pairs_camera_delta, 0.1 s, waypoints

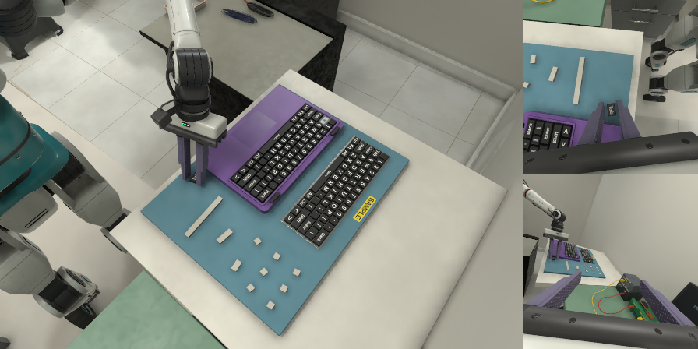R -414 255 372, 94 -18 30, 35 61 -71, 128. L -153 3 793, -12 74 66, -92 -34 22, 26. Base. Camera 1559, -2 -51 -86

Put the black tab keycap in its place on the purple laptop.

R: position x=+0 y=+0 z=+0 | L: position x=+0 y=+0 z=+0 rotation rx=+0.0 ry=-0.1 rz=-0.3 grip=-12 | base forward=+0 left=+0 turn_left=+0.0
